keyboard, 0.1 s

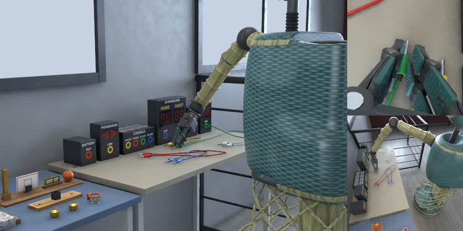R 19 485 2251, -45 69 -57, -79 0 62, 13. Base. Camera 515, 0 15 99, 100 0 0

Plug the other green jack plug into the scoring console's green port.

> r9 s1 e4 x13
